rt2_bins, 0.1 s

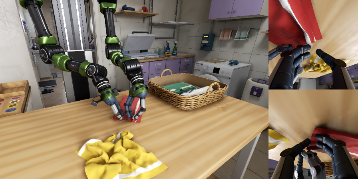R 589 68 904, 17 38 -91, -95 30 -5, 13, tips 0 -16 146, 12 15 146, -12 14 146. L 640 113 920, 20 -35 -91, 92 38 6, 14, tips 0 16 146, 12 -15 146, -12 -15 146. Base. Camera 1123 -159 1263, -81 46 -36, 50 87 0

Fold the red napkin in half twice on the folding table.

0 128 128 127 128 128 128 228 128 128 128 128 128 128 128 128 128 128 128 128 128 128 128 226 128 128 128 128 128 128 128 128 128 128 128 128
